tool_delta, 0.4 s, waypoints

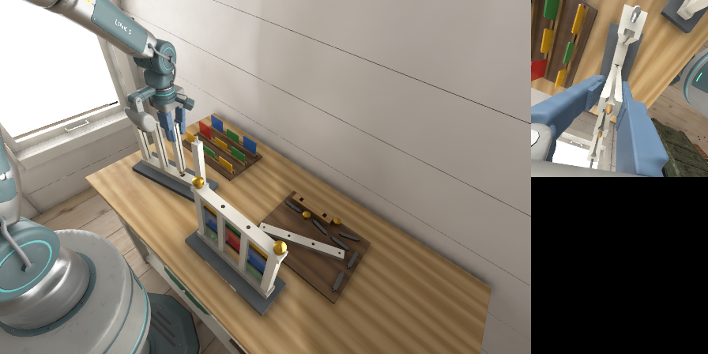R -235 525 630, 1 100 1, -46 1 -89, 23. Base. Camera 1500, 8 73 68, 99 -11 0

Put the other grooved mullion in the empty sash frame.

R501500514500500499477
